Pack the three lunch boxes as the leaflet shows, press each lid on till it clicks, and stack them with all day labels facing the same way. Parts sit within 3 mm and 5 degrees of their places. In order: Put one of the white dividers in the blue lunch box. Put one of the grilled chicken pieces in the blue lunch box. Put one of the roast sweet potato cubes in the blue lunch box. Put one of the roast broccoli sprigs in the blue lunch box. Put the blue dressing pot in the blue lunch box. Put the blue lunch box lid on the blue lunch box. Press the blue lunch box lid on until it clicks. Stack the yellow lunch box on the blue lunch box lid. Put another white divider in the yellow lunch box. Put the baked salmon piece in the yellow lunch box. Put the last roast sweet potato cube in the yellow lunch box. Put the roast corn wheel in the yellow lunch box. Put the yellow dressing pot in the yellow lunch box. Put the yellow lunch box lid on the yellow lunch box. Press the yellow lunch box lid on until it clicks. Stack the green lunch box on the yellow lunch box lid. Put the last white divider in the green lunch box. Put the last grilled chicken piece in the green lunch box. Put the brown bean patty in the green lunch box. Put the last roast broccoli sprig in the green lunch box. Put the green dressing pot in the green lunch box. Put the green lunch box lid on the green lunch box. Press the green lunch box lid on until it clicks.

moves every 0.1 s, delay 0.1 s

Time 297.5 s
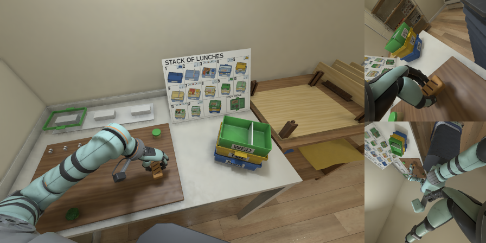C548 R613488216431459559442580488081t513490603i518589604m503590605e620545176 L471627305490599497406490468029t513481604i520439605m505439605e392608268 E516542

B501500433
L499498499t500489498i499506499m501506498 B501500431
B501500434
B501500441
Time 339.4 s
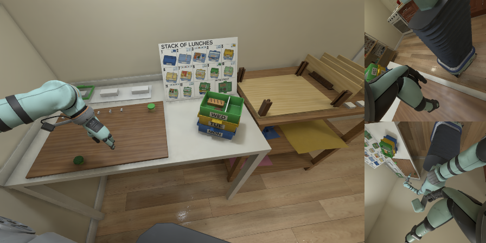C548 R613488216431459559442580488081t513490603i518589604m503590605e620545174 L423615321480598508408479532031t513491604i513431605m505463563e371555272 E516542

L448515495499487499500
L450515495499488499500
L455513496499489499500
L462511496500490499500
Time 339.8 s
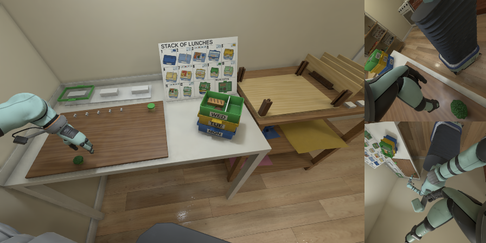C548 R613488216431459559442580488081t513490603i518589604m503590605e619544174 L402621319482598503403482515031t513491604i513431605m505463563e367555259 E516542

L472508496500493500500
L481505497499495500500
L491502499
hold
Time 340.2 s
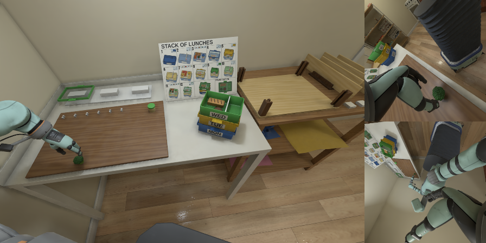C548 R613488216431459559442580488081t513490603i518589604m503590605e620544174 L391625318484599501401484505031t513491604i513431605m505463563e366559253 E516542

L500499499500500501500
hold
hold
hold
hold
